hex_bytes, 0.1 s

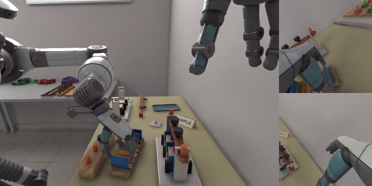R 153 31 247, 0 100 0, 93 0 37, 119, tips 21 -14 152, 30 130 154, 6 130 155. L -79 386 428, -2 100 -7, -96 0 27, 43, tips 22 -13 153, 22 -98 155, 8 -54 93. Base. Camera 461, -1 32 95, 100 2 0

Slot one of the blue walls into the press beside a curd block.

800800800800800800000800800800800800800800800800800800800800800800C6E80079E7F380B85F7F48008007DA800800800
